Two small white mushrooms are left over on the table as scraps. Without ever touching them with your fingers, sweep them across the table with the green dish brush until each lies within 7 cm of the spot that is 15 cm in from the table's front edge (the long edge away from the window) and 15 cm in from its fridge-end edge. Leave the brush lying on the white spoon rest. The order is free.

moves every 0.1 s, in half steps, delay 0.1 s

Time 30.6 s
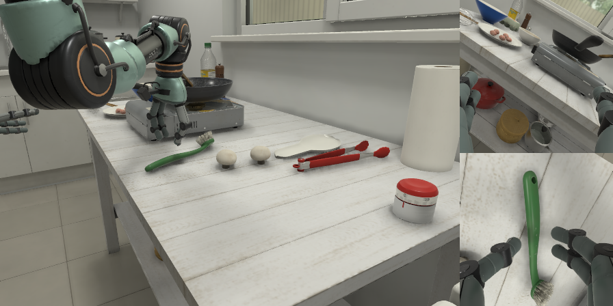C519 R465553441492599512420486558034t500474646i512525647m488525647e449508358 L351553486569507572567456440126t500575645i512426647m488426647e302505377

hold
hold
R500522502
R499544504
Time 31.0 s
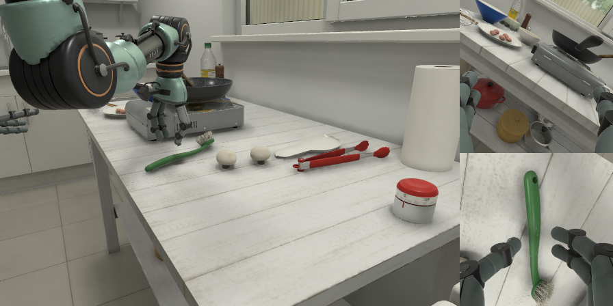C519 R465553441492599512420486558034t500474646i512525647m488525647e449508357 L351553485569507572567456440126t500575645i512426647m488426647e302505377

R499552504
R500544502
R498538500
R496530499
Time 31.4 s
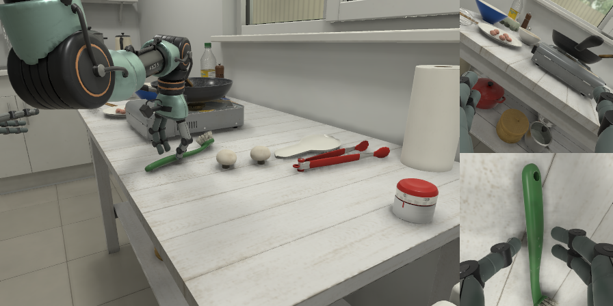C519 R465564442491599512420486558034t500474646i512525647m488525647e448508358 L351553486569507572567456440126t500575645i512426647m488426647e302505377

R498518500
hold
hold
Rt500499500
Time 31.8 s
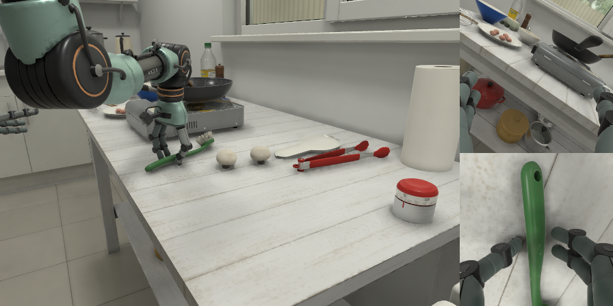C519 R464567442492599512420486558033t500474645i512525647m488525647e448508358 L351553485569507572567456440126t500575645i512426647m488426647e302505377

Rt500504500i500495500m500495500
Rm500494500
R500500500i500494500m500494500
R500500500t500504501i500494500m500494500
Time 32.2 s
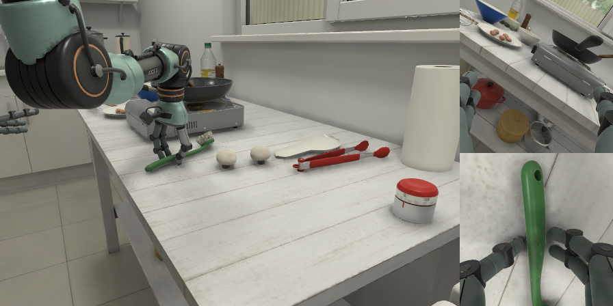C519 R464567442492599512420487558028t500477645i512522647m488522647e448508358 L351553485569507572567456440126t500575645i512426647m488426647e302505377

Rt500504501i500494500m500494500
Rt500505500i500494500m500494500
Rt500506500i500494500m500494500
Rt500501499i500499499m500494499
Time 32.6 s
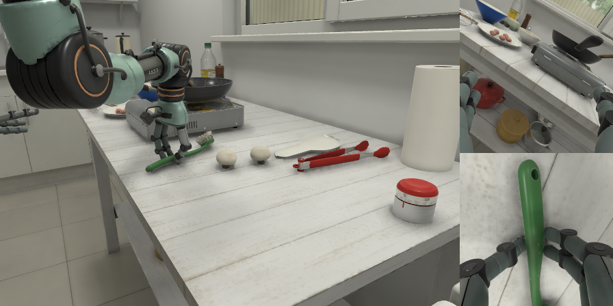C519 R465567442492599512420486558018t500480646i512516647m488515647e448508358 L351553485569507573567456440126t500575645i512426647m488426647e302505377

Rt500505498i500495498m500496498
Rt500513495i500489496m500491496
Rt500521491i500484493m500486493
Rt500523490i500482493m500484493
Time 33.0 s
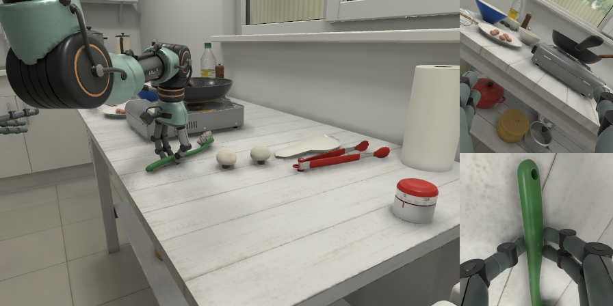C519 R464567442492599512420486558015t500482645i512515647m488513647e448508358 L351553486569507573567456440126t500575645i512426647m488426647e302505377

Rt500521490
Rt500517492m500484493
hold
hold
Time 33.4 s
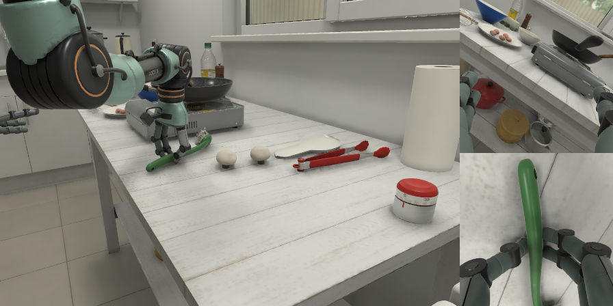C519 R464567442491599512420486558010t500486644i512513647m488512646e448508358 L351553486569507573567456440126t500575645i512426647m488426647e302505377

hold
hold
hold
hold
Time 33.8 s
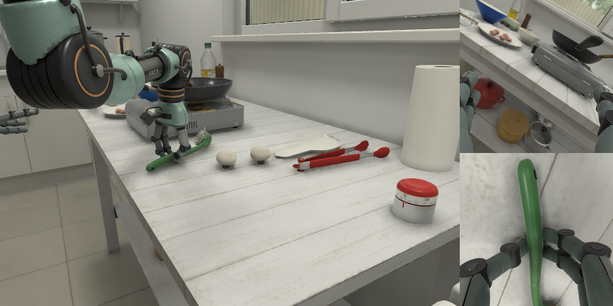C519 R464567442491599512420486558010t500486644i512513647m488512646e448508358 L351553486569507572567456440126t500575645i512426647m488426647e302505377

R501476496
R503452495
R504430493
R504424493
